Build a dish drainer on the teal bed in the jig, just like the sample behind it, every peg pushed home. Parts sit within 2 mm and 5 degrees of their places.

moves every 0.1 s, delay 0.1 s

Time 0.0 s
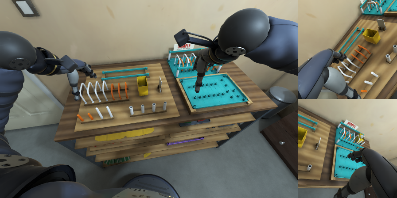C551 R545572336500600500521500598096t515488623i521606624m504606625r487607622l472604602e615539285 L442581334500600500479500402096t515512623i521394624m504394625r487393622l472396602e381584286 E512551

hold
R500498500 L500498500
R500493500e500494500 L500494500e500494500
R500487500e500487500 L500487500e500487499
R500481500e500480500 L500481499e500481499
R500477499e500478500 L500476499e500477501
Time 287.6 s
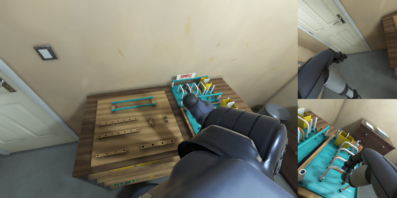C548 R582649359514598514597484519005t515537625i523557626m507557626r491537563l479540557e588619277 L385581245500600500566500425096t515512623i521394624m504394625r487393622l472396602e388585167 E459549

hold
hold
R499503499501499498500
R499505498501499497500
R499504497501499497500
R499503498
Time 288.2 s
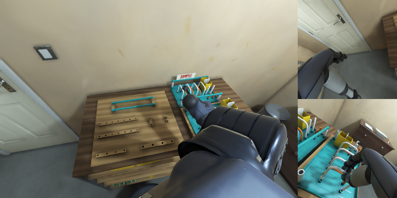C548 R582650359516598515596481520005t515537625i523557626m507557626r491537563l479540557e588619276 L385581245500600500566500425096t515512623i521394624m504394625r487393622l472396602e388585167 E459549

R499504499
R500506500
R500507500e501499500
R500507500
R500506500
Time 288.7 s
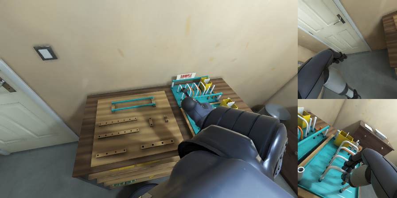C548 R581653358518597515596479520005t515537625i523557626m507557626r491537563l479540557e588619276 L385581245500600500566500425096t515512623i521394624m504394625r487393622l472396602e388585167 E459549

R500506500
R500505500
R500505500
hold
hold
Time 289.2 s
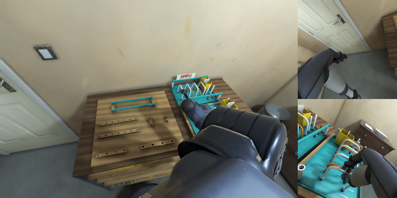C548 R581656359518597515596479520005t515537625i523557626m507557626r491537563l479540557e588619275 L385581245500600500566500425096t515512623i521394624m504394625r487393622l472396602e388585167 E459549

hold
Rt500501500i500499500m500499500
Rt500499500i500499500m500500501
Rt500498500i500502500m500502500
Rt500497500i500503500m500503500
Rt500496500i500505500m500505500
Rt500495500i500506500m500506500r500501501l500500501
Ri500504499m500504499l500500502
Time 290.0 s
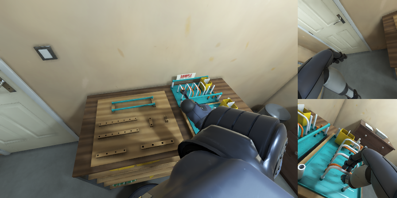C548 R581656359518597515596479520014t515532625i523562626m507562626r491538564l479540557e588619275 L385581245500600500566500425096t515512623i521394624m504394625r487393622l472396602e388585167 E459549

hold
Rr500501501
Rl500500501
Ri500499500
Rr499501501
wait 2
R500494500i500501500m500501500
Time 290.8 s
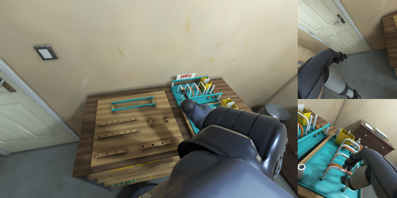C548 R581656359518597515596479520018t515530625i523563625m507564625r490540566l478540559e588619275 L385581245500600500566500425096t515512623i521394624m504394625r487393622l472396602e388585167 E459549

R499487500
R495483501500497499500
R490483504500493499500
R477492510499486499500e506495511
R463503517499478498500e505496516
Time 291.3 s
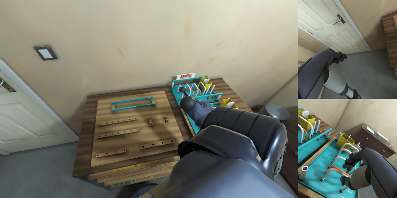C548 R576649361517597517593478530019t515530625i523564625m507565625r490540566l478540559e589618278 L385581245500600500566500425096t515512623i521394624m504394625r487393622l472396602e388585167 E459549

R451510523498472497500e502497521
R444513525498468497500e499498525
R440513527497468497500e495498529
R439513527497469498500e490500531
R439513527497470498500e485501532
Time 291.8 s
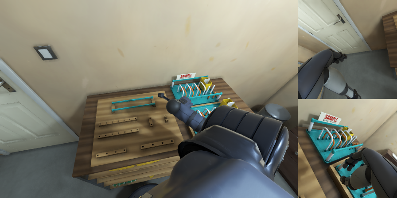C548 R550655373513597520566476571019t515530625i523564625m507565625r490540566l478540559e589617289 L385581245500600500566500425096t515512623i521394624m504394625r487393622l472396602e388585167 E459549

R440514527496472498500e481502532
R439513528496474498500e476502533
R439513528496475498500
R439513528496477498500
R438513528496479499500
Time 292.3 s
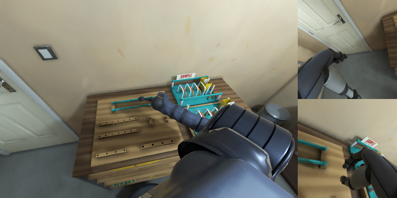C548 R515662389509598518519481596019t515530625i523564625m507565625r490540566l478540559e573618309 L385581245500600500566500425096t515512623i521394624m504394625r487393622l472396602e388585167 E459549

R438512528496481499500
R438512528496483498500
R438513527496485498500
R440512526496486499500e446491525
R448510523497489499500e451488521
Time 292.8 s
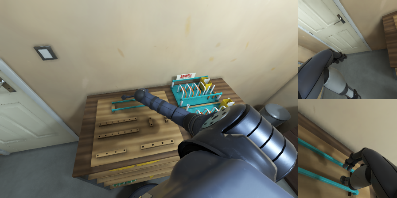C548 R486669402508599513492488599019t515530625i523564625m507565625r490540566l478540559e551618321 L385581245500600500566500425096t515512623i521394624m504394625r487393622l472396602e388585167 E459549

R459507518498492499500
R474505511499495500500
R486502505499498500500
R495501501
hold
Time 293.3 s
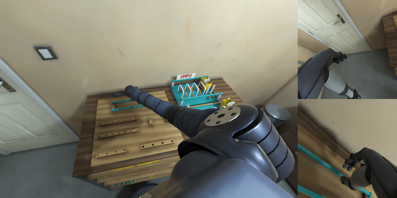C548 R470671409509599511481491598019t515530625i523564625m507565625r490540566l478540559e532613328 L385581245500600500566500425096t515512623i521394624m504394625r487393622l472396602e388585167 E459549

hold
hold
R500506501
R500513501500500501500
R500515501
R501514501
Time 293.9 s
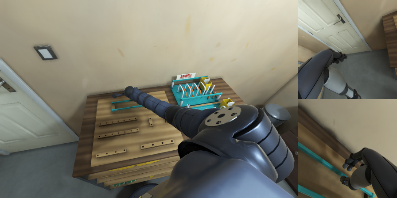C548 R470674409509599511481491598019t515530625i523564625m507565625r490540566l478540559e531613328 L385581245500600500566500425096t515512623i521394624m504394625r487393622l472396602e388585167 E459549

R500508500
R500503499
hold
R501500500500499500500
hold
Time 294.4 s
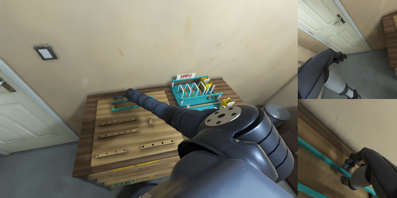C548 R470678409508599511481491598019t515530625i523564625m507565625r490540566l478540559e530613327 L385581245500600500566500425096t515512623i521394624m504394625r487393622l472396602e388585167 E459549

hold
Rt500506499i500497500m500496500
Ri500496500m500495500
Rt500506500
Rt500504500i500496500m500495500
